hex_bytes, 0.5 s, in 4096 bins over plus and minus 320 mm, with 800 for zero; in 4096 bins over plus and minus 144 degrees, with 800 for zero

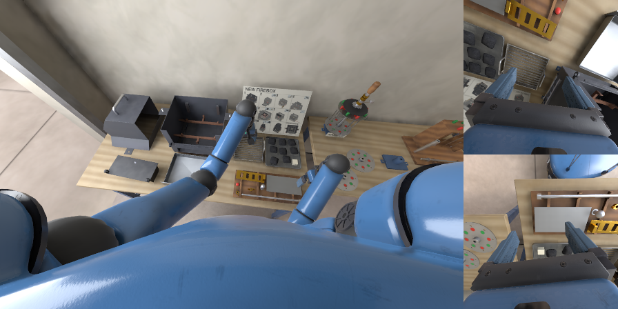R 379 728 236, 0 100 0, -100 0 -6, 94. L 56 662 434, 0 100 0, -100 0 -6, 94. Base. Camera 905, 0 88 48, 100 0 0

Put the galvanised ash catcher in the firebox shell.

80080080080080080000086D8EC8AB82E7EF7966CF800800800
